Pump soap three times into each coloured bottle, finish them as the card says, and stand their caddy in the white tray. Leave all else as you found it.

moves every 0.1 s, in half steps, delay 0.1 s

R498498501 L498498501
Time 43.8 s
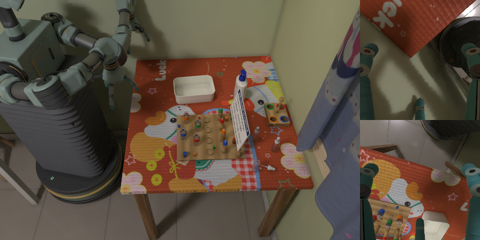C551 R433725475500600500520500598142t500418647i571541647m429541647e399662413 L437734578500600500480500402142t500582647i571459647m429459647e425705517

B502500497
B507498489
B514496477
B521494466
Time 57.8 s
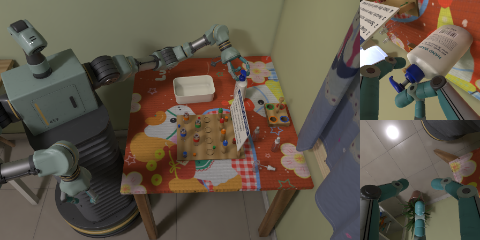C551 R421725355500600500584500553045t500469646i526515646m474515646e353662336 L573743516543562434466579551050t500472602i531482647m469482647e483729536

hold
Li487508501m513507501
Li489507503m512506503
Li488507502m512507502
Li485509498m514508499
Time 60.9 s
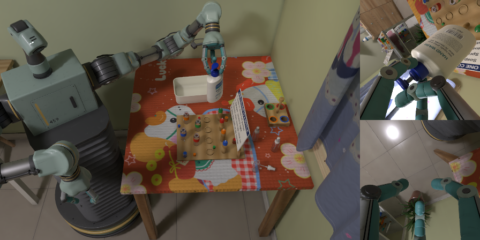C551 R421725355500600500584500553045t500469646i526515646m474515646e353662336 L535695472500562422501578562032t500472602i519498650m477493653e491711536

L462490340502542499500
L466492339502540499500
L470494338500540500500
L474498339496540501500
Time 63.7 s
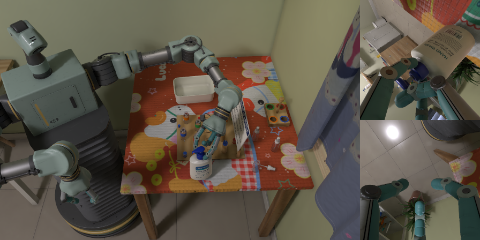C551 R421725355500600500585500553045t500469646i526515646m474515646e353662336 L521735403454561436537579549032t500472602i519498650m477493653e512687500

hold
hold
hold
hold
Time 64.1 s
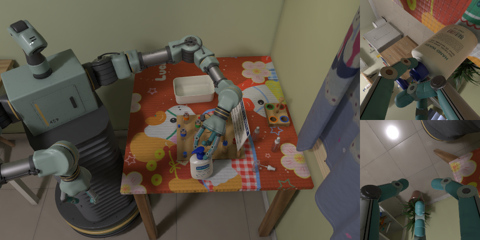C551 R421725355500600500584500553045t500469646i526515646m474515646e353662336 L521735403454561436537579549032t500472602i519498650m477493653e512687500

hold
L500504500
L502516499498498501500
L502524499
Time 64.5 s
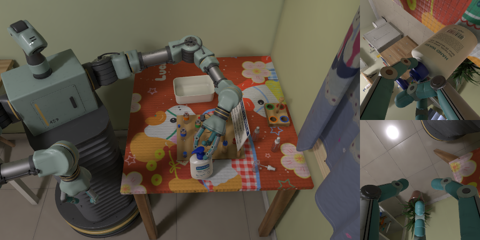C551 R421725355500600500584500553045t500469646i526515646m474515646e353662336 L521736403454561436537579549032t500472602i519498650m477493653e512687500

L500524500
L498514501500500500500
hold
hold
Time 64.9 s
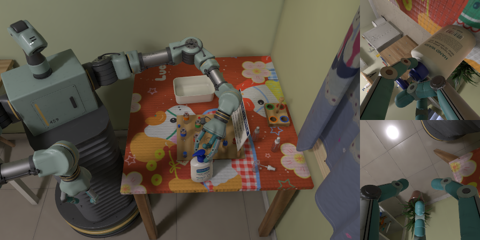C551 R421725355500600500585500553045t500469646i526515646m474515646e353662336 L522740403454561435536580549032t500472602i519498650m477493653e512688499

hold
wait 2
Li512491499m491493499
Li509490499m490491498
Li509489498m491490497
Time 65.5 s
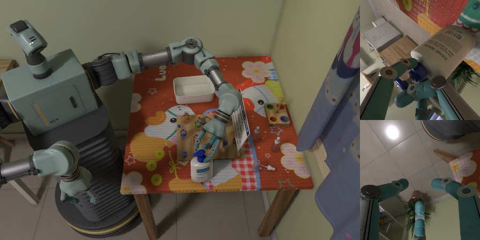C551 R421725355500600500585500553045t500469646i526515646m474515646e353662336 L522740403454561436536579549033t500472602i519497650m476491653e512688499

Li513490499m491490497
Li507497500m494493497
Li504500501m499499499
L498498501i499500500m503503499
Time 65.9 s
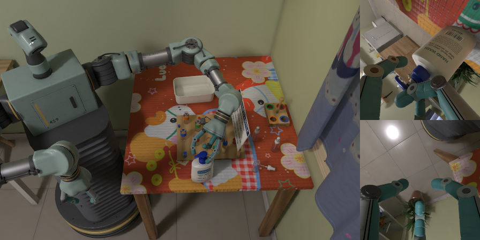C551 R421725355500600500584500553045t500469646i526515646m474515646e353662336 L522740403454561436536579549053t500472602i532485649m465480649e512688499

Li498498499m505503499
Li499497498
Lm502500498
Lm502500499
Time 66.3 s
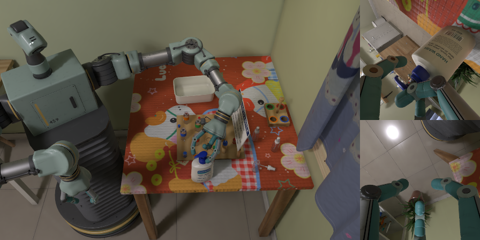C551 R421725355500600500585500553045t500469646i526515646m474515646e353662336 L522741403454561436536579549050t500472602i531484648m468482648e512688499

Lm503501498
Lm503501498
Lm504502498
hold
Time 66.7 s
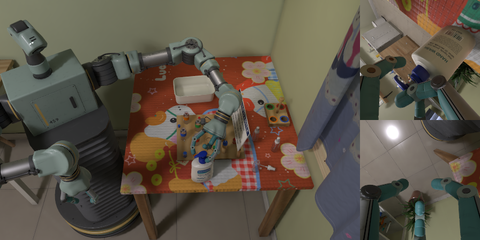C551 R421725355500600500585500553045t500469646i526515646m474515646e353662336 L522741403454561436536579549050t500472602i531483647m470482646e512688499

Lm502502500
L499494502m500502502
L507482508m498501503
L518466518m497501503
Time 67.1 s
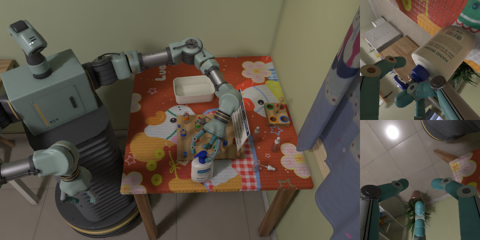C551 R421725355500600500585500553045t500469646i526515646m474515646e353662336 L522740403454561436536579549050t500472602i531483647m470483647e512688499

L532438536m498500501
L542416554500498500500m500499499
L558410574500488500500
L572420587498474499500i500499499m501499498
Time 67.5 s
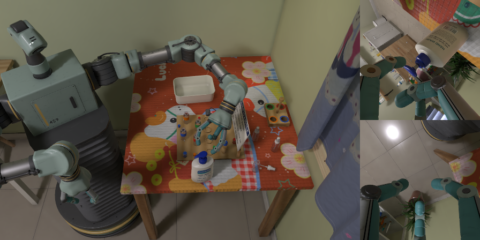C551 R421725355500600500584500553045t500469646i526515646m474515646e353662336 L528730409454561435536579549050t500472602i531483647m468483648e511687502

L587446595496458499500
L599472598495444497500
L607488599495436497500
L609494599493432498500
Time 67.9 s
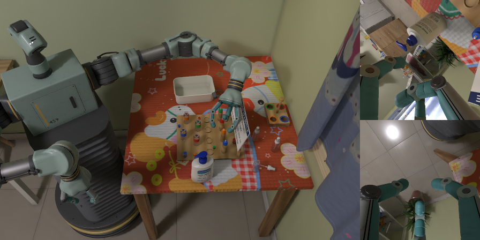C551 R421725355500600500584500553045t500469646i526515646m474515646e353662336 L547722427476559423521580556050t500472602i531482646m469483647e506692517

L609496597493432498500
L609496597494432500500e474534544
L609496597496432499500e477532534
L609496597496432499500e483528526
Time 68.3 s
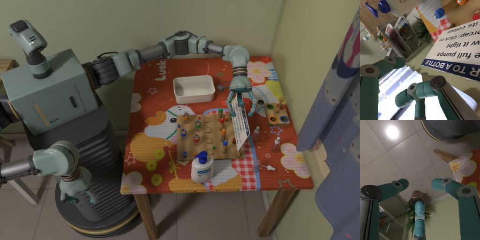C551 R421725355500600500585500553045t500469646i526515646m474515646e353662336 L564722441504557418501582557050t500472602i531482646m469483647e502697524

L611496596496432499500e483522520
L611500596496432499500
L610502594496430499500
L608510593496430499500
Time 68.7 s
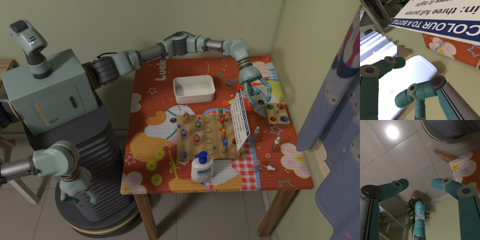C551 R421725355500600500585500553045t500469646i526515646m474515646e353662336 L585722458536555425479584551051t500472602i531482646m469483647e499701528

L604526590496430499500
L601544586498428499500
L592560577498432499500
L580566565498440499500
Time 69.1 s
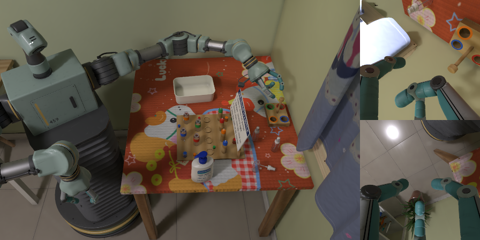C551 R421725355500600500585500553045t500469646i526515646m474515646e353662336 L606729475566553448459585534051t500472602i531482646m469483647e499700528

L556562546498456501500
L532550528500472500500
L512530511
hold
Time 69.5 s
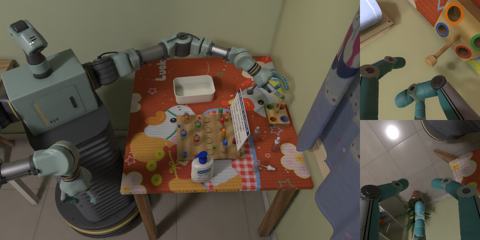C551 R421725355500600500584500553045t500469646i526515646m474515646e353662336 L614739482576553462453585524051t500472602i531482646m469483647e502698524

L496500501
hold
hold
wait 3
L493494498
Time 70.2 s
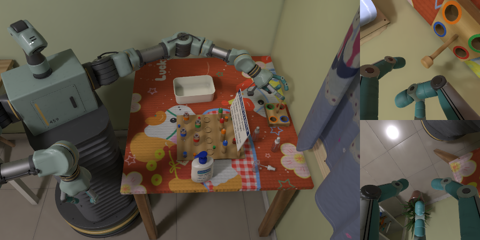C551 R421725355500600500585500553045t500469646i526515646m474515646e353662336 L614740482576553462453585524051t500472602i531482646m469483647e502698523

hold
hold
L494496500
hold
hold
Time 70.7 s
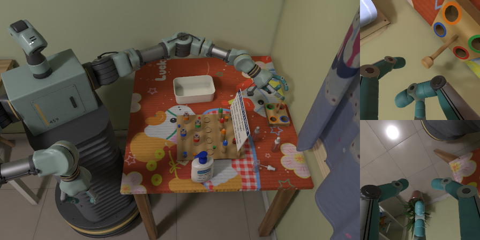C551 R421725355500600500585500553045t500469646i526515646m474515646e353662336 L614740482576553462453585524051t500472602i531482646m469483647e502698524

L498512499
L499530496498500499500
L499538496
L498534501
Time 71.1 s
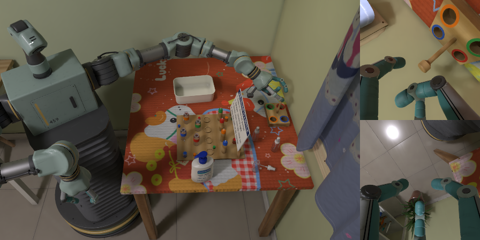C551 R421725355500600500585500553045t500469646i526515646m474515646e353662336 L614744481576553462453585524050t500472602i531482646m469483647e503698522

L496522501500500500500
hold
hold
hold
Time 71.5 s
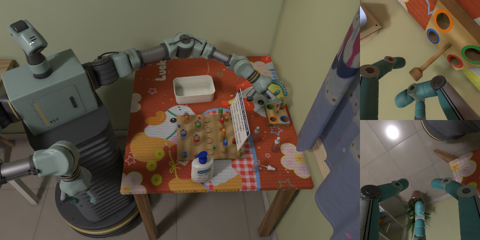C551 R421725355500600500584500553045t500469646i526515646m474515646e353662336 L615748482576553461453585523051t500472602i531482646m469483647e503697521

hold
Li492505500m509505500
L494494500i493504502m507504502
Li493504502m507504502
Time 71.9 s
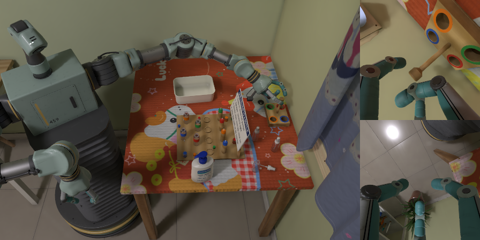C551 R421725355500600500584500553045t500469646i526515646m474515646e353662336 L615748482576553462453585524046t500472602i529484646m472484647e504697521

Li493504502m507504502
Li492505501m509505500
Li490505499m510505499
Li489506498m511506498
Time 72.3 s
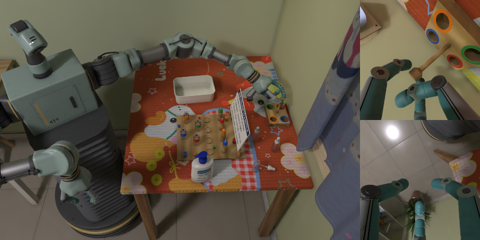C551 R421725355500600500585500553045t500469646i526515646m474515646e353662336 L615748482576553462453585524033t500472602i520488649m481489649e503697521

Li491505498
Li488507497m512506496
Li487506495m513506495
Li488505495
Li488504495m512504495
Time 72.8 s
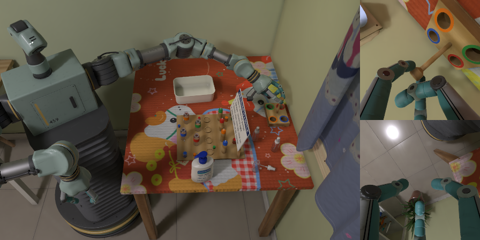C551 R421725355500600500585500553045t500469646i526515646m474515646e353662336 L615747481576552461453585523026t500472602i516493649m484493649e503697521

hold
hold
L489478499
L485456500
L481434499
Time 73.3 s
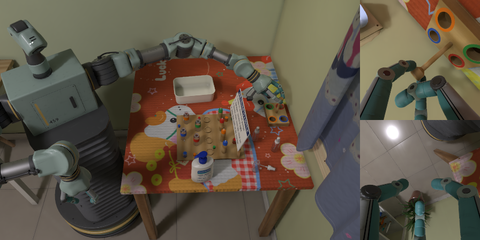C551 R421725355500600500585500553045t500469646i526515646m474515646e353662336 L614745481576553461453585524025t500472602i516495649m484495648e502698523

L479420498
L472412498500504500500
L468408497500508500500
L461406495500512500500
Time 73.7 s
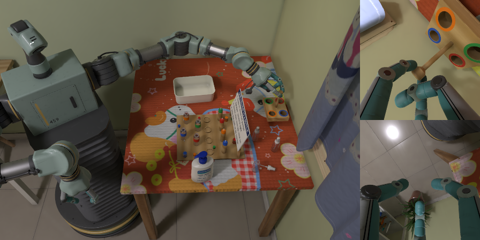C551 R421725355500600500585500553045t500469646i526515646m474515646e353662336 L610732481575553460453585524025t500472602i516495649m484496648e499699528

L456408494499514498500
L458418494499514498500
L465434496499512498500
L478456496
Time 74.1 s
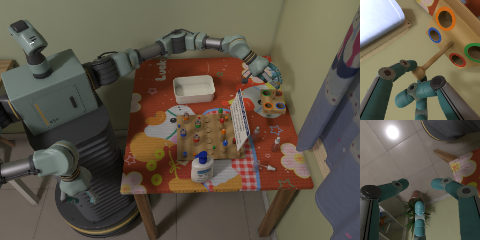C551 R421725355500600500585500553045t500469646i526515646m474515646e353662336 L604719480572553454455585528024t500472602i516495649m485496648e496700531

L487476500500504500500
hold
L496494499
hold
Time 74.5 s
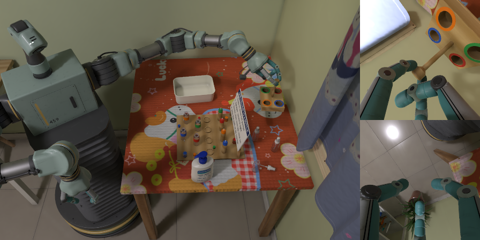C551 R421725355500600500585500553045t500469646i526515646m474515646e353662336 L603716480571553453456585529024t500472602i516495649m485496648e496699532

hold
B501499503
B503496514
B506492528
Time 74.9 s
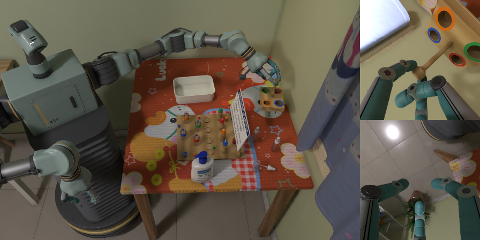C551 R422725355500600500584500554045t500469646i526515646m474515646e353662335 L602716481571553454456585528024t500472602i516495649m485496648e496699532

B509488543
L496496499 B511485554
L496496499 B500501498
hold
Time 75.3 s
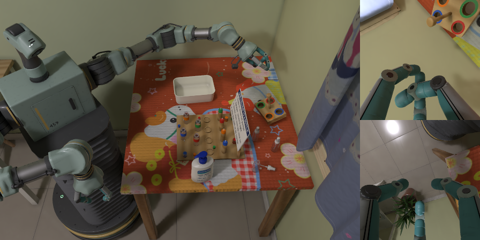C551 R431726354500600501578500563045t500469646i526515646m473515646e366662329 L596716501576553462453585523013t500472602i507496645m493496645e484700541

hold
hold
Lt500500498
Lt500500497
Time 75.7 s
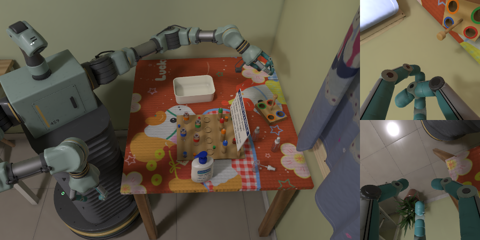C551 R428725356500600500580500560045t500469646i527515646m473515646e361662331 L599716494574552458454585525013t500472602i507496645m493496645e489699537

hold
hold
Lt500500501
hold
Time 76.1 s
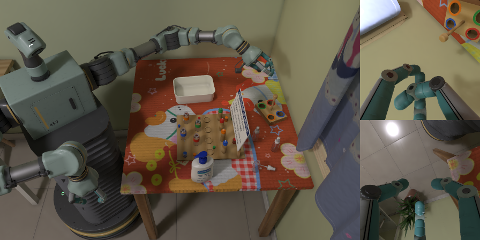C551 R427725355500600500580500559045t500469646i527515646m473515646e361662331 L599716493574553458454585525013t500472600i507496645m493496645e489699537

Lt500500502
Lt500500502
hold
hold
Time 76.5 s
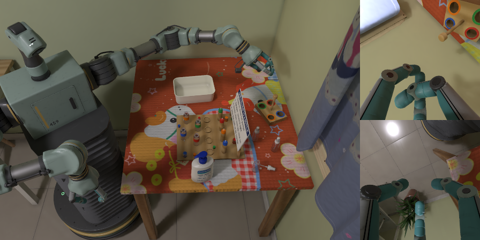C551 R427725355500600500580500560045t500469646i527515646m473515646e361662331 L599716493574553458454585525013t500472602i507496645m493496645e489699537

Lt500500498
Li503498501m496498501
Li507496500m493496500
hold
Li507496499m493496499
Lt500500501i509495500m491495501
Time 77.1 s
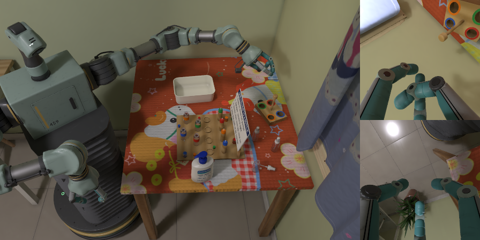C551 R427725355500600500580500560045t500469646i527515646m473515646e361662331 L599716493574553458454585525020t500472600i511493645m489494645e489699537

Li510495500m490494501
Lt500500502i511494502m489494502
Li512493501m489493501
Li510494501m490494501
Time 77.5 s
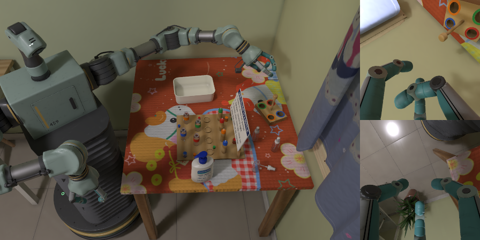C551 R427725355500600500580500560045t500469646i527515646m473515646e361662331 L599716493574553458454585525035t500472601i521488645m479488646e489699537

hold
hold
hold
hold
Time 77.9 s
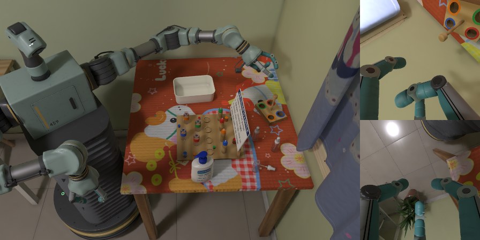C551 R427725355500600500580500560045t500469646i527515646m473515646e361662331 L599716493574553458454585525050t500472602i531482646m469482647e489699537

hold
hold
L498496501
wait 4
L514504485500498500500
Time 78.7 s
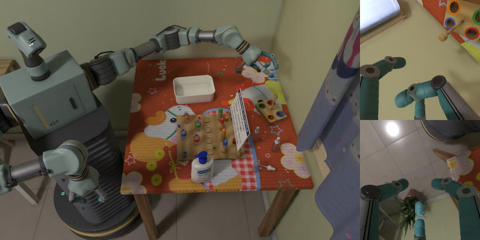C551 R427725355500600500580500560045t500469646i527515646m473515646e361662331 L599716493574553458454585525050t500472602i531482646m469482647e489699537

L533512471500494500500
L543520464502492499500
L539520469
L523514480
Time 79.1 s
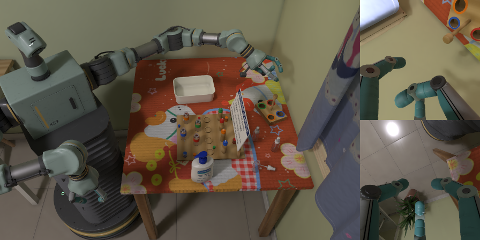C551 R428725355500600500580500559045t500469646i527515646m473515646e361662331 L606720488575553461453585524050t500472602i531482646m469482647e494696531

L510504491500498500500
hold
hold
hold
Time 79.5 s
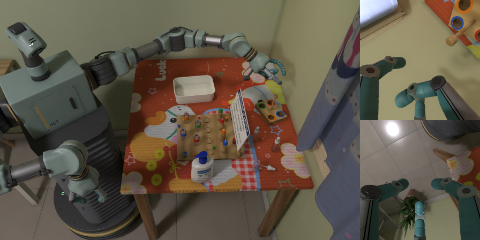C551 R427725355500600500580500560045t500469646i527515646m473515646e361662331 L608721487576553462453585524050t500472602i531482646m469482647e495695530

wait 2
L494516502
L494538500
L494568500
L496586499499500498500
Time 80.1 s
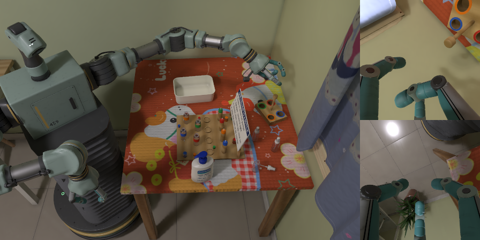C551 R427725355500600500580500559045t500469646i527515646m473515646e361662331 L608723487576553462453585524050t500472602i531482646m469482647e495696530

L496580501
L496562501
L496534499
L494514500
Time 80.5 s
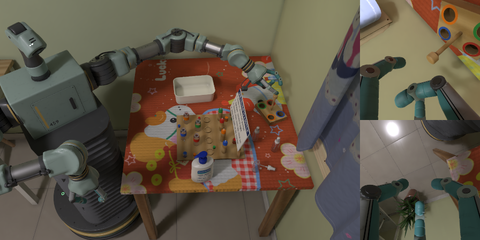C551 R428725355500600500580500560045t500469646i527515646m473515646e361662331 L608737487576552462453585524050t500472602i531482646m469482647e495697530

hold
hold
hold
hold
L498514499
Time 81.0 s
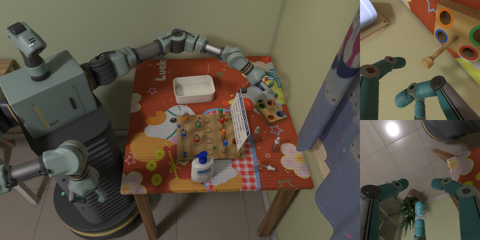C551 R427725355500600500580500560045t500469646i527515646m473515646e361662331 L607739487576552462453585524050t500472602i531482646m469482647e495697529

L498532499501500502500
L496542499
L496536501
L496522501
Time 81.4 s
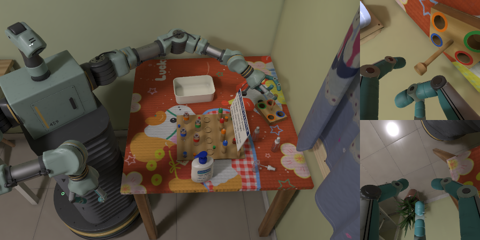C551 R428725355500600500580500559045t500469646i527515646m473515646e361662331 L608746487576553462452585524050t500472602i531482646m469482647e497697528

hold
hold
hold
hold
hold
